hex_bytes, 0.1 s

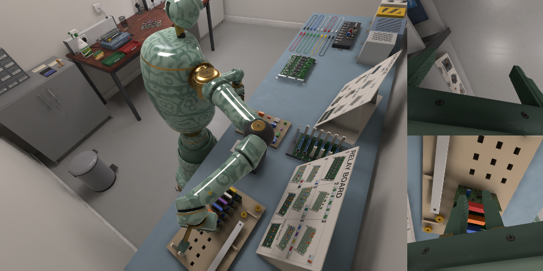R -112 730 192, 1 100 1, -98 0 19, 22. L 96 991 1121, 0 100 0, -43 0 90, 110. Base. Camera 1697, -12 77 63, 99 15 0

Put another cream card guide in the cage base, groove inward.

8F18B88248017EB96DCCD800800800800800800000800800800
